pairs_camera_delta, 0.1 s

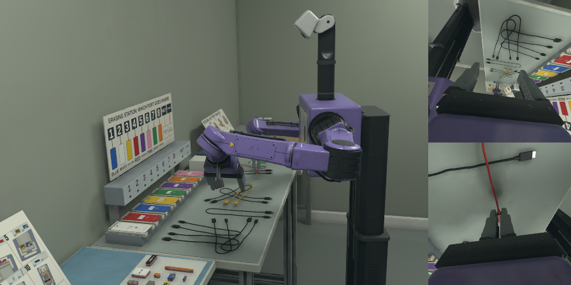R 206 134 2072, 4 99 14, 100 -3 -8, 10. L 43 133 1318, 21 65 73, -95 -3 30, 84. Base. Camera 691, -5 -97 -24

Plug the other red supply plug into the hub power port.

R: position x=-23 y=-43 z=-6 rotation rx=+0.4 ry=+7.8 rz=+1.9 grip=-10 | L: position x=+0 y=+0 z=+0 | base forward=+0 left=+0 turn_left=+0.0
